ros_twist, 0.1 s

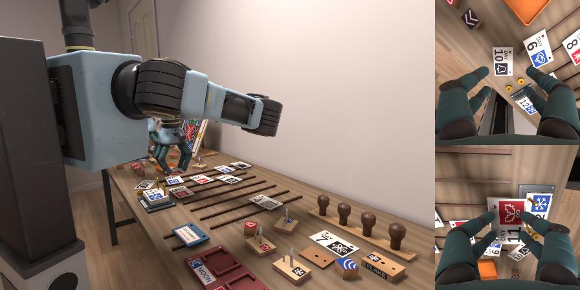R 296 -25 107, 0 -1 -100, -93 38 0, 38, tips 19 -27 131, 19 27 131, -19 27 131, -19 -27 131. L 334 153 125, 0 0 -100, 46 -89 0, 56, tips 19 36 131, 19 -36 131, -19 -36 131, -19 36 131. Base. Camera -281 -607 357, 80 56 -22, 57 -82 -4

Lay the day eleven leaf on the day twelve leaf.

right_twist: {linear: {x: 0.000, y: 0.000, z: 0.000}, angular: {x: 0.00, y: 0.00, z: 0.00}}
right_gripper: {position: 0.023}
right_thumb: {thumb_x: 0.000, thumb_y: 0.000, thumb_z: 0.000}
right_index: {index_x: 0.000, index_y: 0.000, index_z: 0.000}
right_middle: {middle_x: 0.000, middle_y: 0.000, middle_z: 0.000}
right_ring: {ring_x: 0.000, ring_y: 0.000, ring_z: 0.000}
left_twist: {linear: {x: 0.000, y: 0.000, z: 0.000}, angular: {x: 0.00, y: 0.00, z: 0.00}}
left_gripper: {position: 0.056}
left_thumb: {thumb_x: 0.000, thumb_y: 0.000, thumb_z: 0.000}
left_index: {index_x: 0.000, index_y: 0.000, index_z: 0.000}
left_middle: {middle_x: 0.000, middle_y: 0.000, middle_z: 0.000}
left_ring: {ring_x: 0.000, ring_y: 0.000, ring_z: 0.000}
cmd_vel: {linear: {x: 0.000, y: 0.000}, angular: {z: 0.00}}
